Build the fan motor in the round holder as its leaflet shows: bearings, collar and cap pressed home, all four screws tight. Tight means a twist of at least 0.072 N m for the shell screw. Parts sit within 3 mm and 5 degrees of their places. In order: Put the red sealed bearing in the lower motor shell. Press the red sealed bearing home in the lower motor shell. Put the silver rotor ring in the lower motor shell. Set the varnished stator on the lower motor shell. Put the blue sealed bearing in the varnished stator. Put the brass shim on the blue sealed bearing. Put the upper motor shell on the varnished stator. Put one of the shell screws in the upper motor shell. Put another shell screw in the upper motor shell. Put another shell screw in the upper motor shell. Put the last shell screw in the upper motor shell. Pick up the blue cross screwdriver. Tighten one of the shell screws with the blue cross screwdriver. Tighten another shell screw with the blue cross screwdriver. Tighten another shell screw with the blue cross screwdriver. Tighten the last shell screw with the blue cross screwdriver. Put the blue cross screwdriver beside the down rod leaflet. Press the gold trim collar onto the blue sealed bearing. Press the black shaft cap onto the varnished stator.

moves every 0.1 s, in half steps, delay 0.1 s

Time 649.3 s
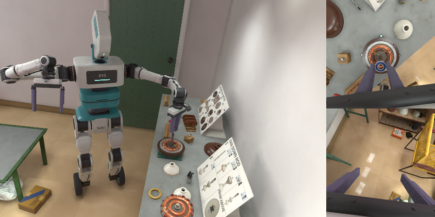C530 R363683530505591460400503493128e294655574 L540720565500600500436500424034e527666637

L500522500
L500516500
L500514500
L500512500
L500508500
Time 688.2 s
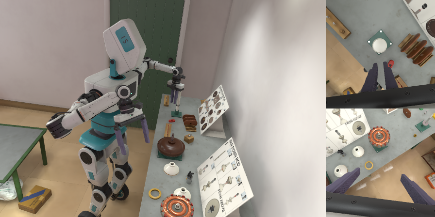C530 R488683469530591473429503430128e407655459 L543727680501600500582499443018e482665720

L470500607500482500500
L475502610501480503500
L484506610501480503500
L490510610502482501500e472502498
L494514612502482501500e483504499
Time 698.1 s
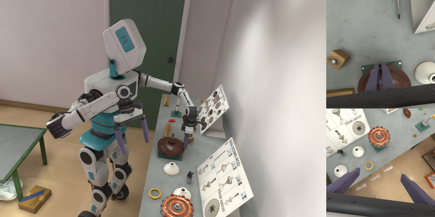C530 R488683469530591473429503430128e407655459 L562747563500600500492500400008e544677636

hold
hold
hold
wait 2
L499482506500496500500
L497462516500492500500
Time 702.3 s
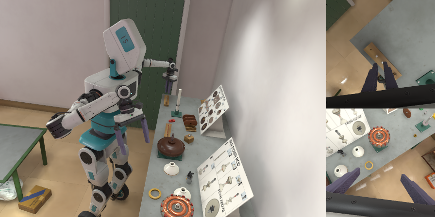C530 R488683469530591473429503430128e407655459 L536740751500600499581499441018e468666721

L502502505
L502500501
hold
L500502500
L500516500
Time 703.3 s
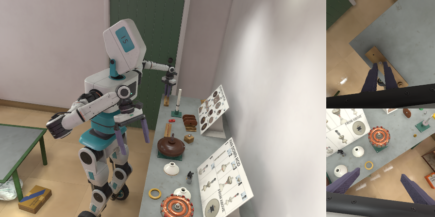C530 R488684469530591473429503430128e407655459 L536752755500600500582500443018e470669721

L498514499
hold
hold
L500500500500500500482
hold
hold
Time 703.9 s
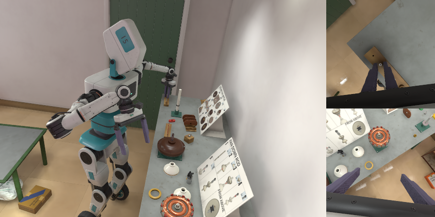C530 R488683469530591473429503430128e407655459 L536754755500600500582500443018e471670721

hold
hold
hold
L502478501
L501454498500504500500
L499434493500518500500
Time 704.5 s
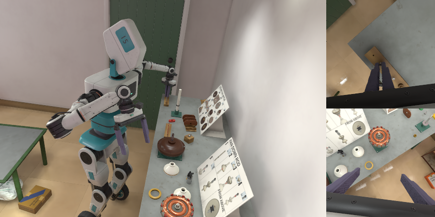C530 R488683469530591472429503430128e407655459 L536751755500600500582500443008e470669721

L500424480500534500500
L501430450500550500500
L502444421499560502500
L501458403499560502500e472494498
L503472395497556501500e478504499
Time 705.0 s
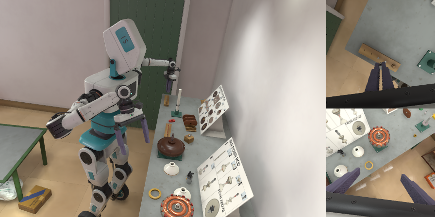C530 R488683469530591472429503430128e407655459 L536733742500600501552501415008e464665721

L502482393497552501500
L503486391497548501500
L504490389497546501500
L504494389497546501500
L504498389497546501500e526506501
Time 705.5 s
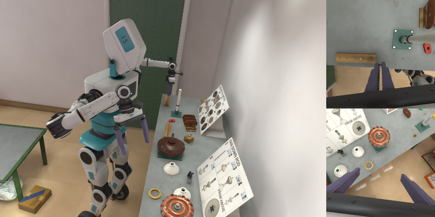C530 R488683469530591472428503430128e407655459 L537729713500600501508501400008e461664721

L503500391497544501500e535510501
L505500392497544501500e541508502
L505500392498544499500
L505500392498542499500
L505500392499542502500
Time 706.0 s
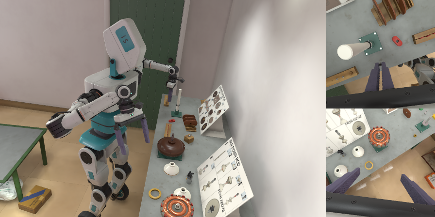C530 R488683469530591472429503430128e407655459 L538729683501600501466501406008e471665721

L505502392499542502500
L505504392497542501500
L505504392498542499500
L505504392498544499500
L506504392498542499500
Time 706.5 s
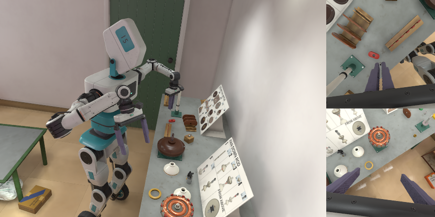C530 R488683469530591472429503430128e407655459 L539729653500600501432501427008e494666716

L506504392497542501500
L506506392499542502500
L506508392500542500500
L506508392498542499500e585508418
L506510392498542499500e575504416
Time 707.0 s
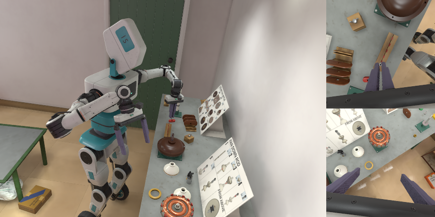C530 R488683469530591472428502430128e407655459 L540731624499600501408500460008e522669699

L507512395498542499500
L507516395498540499500
L506520399498538499500
L505522410498536499500
L505520429498528499500
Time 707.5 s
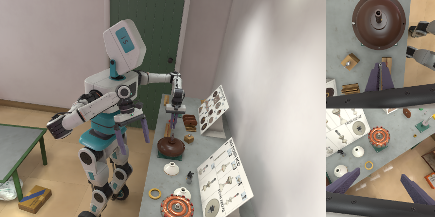C530 R488683469530591472429503430128e407656459 L541735595499600501400499497008e540672672

L502514453498518499500
L501508478498510499500
L501502494
L500500500
hold
L500502500
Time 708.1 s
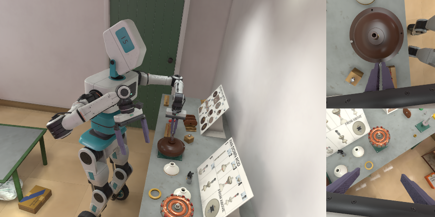C530 R488683469530591473429503430128e407656459 L542738587500600500400500509008e543674662

L499512502
L499524502
L499526502
L500522500
L500518500
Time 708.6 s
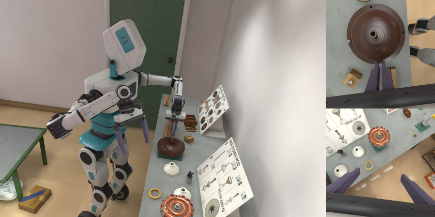C530 R488683469530591473429503430128e407656459 L542742587500600500400500509008e543676662

L500518500
L500516500
L500514500
L500510500
hold
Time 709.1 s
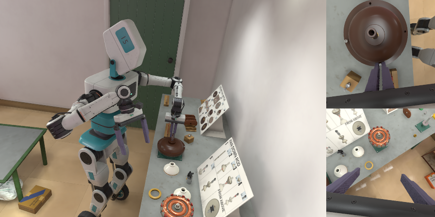C530 R488683469530591473429503430128e407656459 L542747587500600500400500509008e542678662

hold
L500500500
hold
hold
hold
L500500500500500500515
L500500500500500500510
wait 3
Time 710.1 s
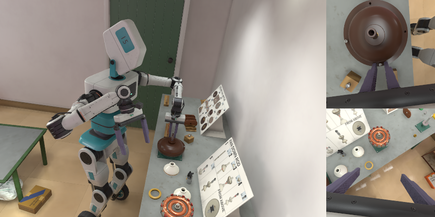C530 R488683469530591473429503430128e407656459 L542747587500600500400500509023e542678662

hold
hold
hold
L500482504500496500500
L499464513500490500500
L495456539500478500500
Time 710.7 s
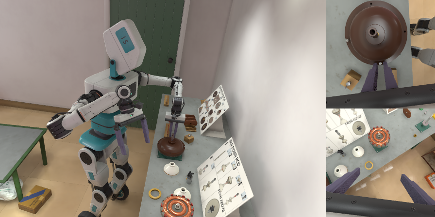C530 R488683469530591473429503430128e407656459 L542744588500600500400500507018e542677662

L491456571500470500500
L487466593500470500500
L486478606500472500500
L486488610500474500500
L486492610501476503500
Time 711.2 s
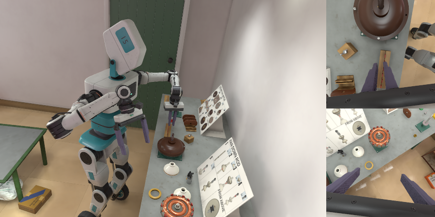C530 R488683469530591473429503430128e407656459 L539735610501600499402501481018e535673682

L483496611501476503500
L485498612502476501500
L485498612502476501500
L486500610502476501500
L488502611502476501500
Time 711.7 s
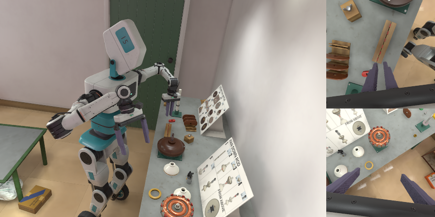C530 R488683469530591473429503430128e407656459 L535734640501600499409500459018e510669709

L489502612502476501500e383486547
L492502611500476500500e385494534
L492502611500476500500
L494502612502476501500
L496502611502476501500
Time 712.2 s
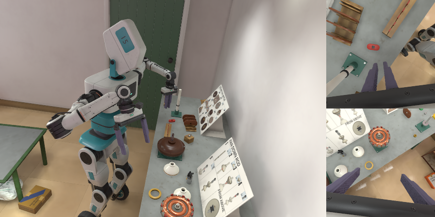C530 R488683469530591473429503430128e407656459 L533734671501600499420500440018e478665720

L498502612503476499500
L502502614503476499500e448500498
L505502613502476501500
L505504611502476501500
L507506612502476501500
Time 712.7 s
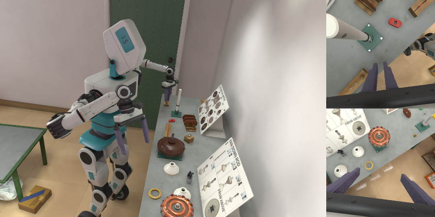C530 R488683469530591473429503430128e407656459 L533735702500600499436499423018e461664721

L509506613502476501500e496504500
L513508610503476499500
L515512609503476499500
L515518604502478501500
L514520597502480501500
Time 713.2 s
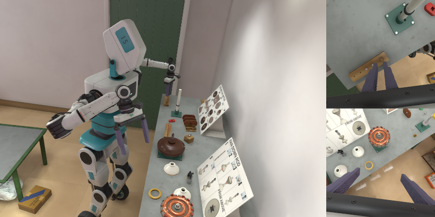C530 R488683469530591473429503430128e407656459 L536738732500600499455499411018e461664721

L512518574503484499500
L508514548503488499500
L507508523
L503502508
hold
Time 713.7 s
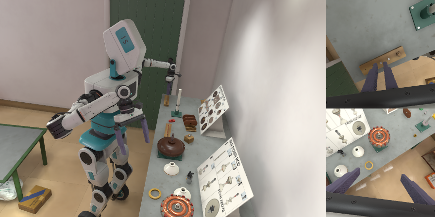C530 R488683469530591473429503430128e407656459 L538741747500600499465499406018e468665721

hold
L501516498
L500534500
L498546499e504516502
L498550499
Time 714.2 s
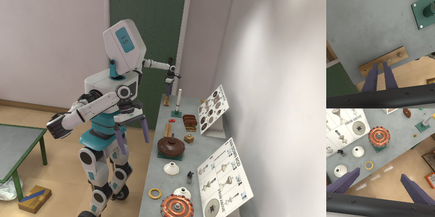C530 R488683469530591473429503430128e407656459 L538746747500600500465500406018e468665721

L501542498
L500530500
L500514500
L500504500
hold
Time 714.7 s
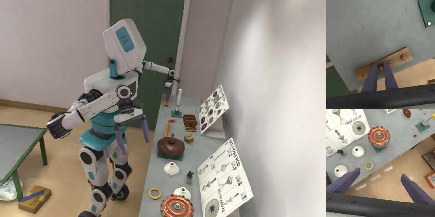C530 R488683469530591473429503430128e407655459 L538754747500600500465500406018e470668721

L500500500500498500482
hold
hold
hold
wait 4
L500478500
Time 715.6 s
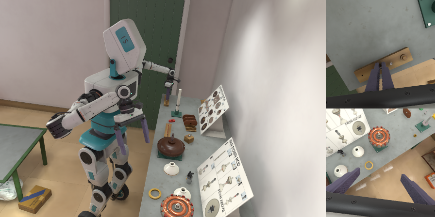C530 R488683469530591473429503430128e407655459 L538754747500600500466500406008e470668721

L501454498500504500500
L499434493500518500500
L498424481500536500500
L494430451499554502500
L490444422499566502500
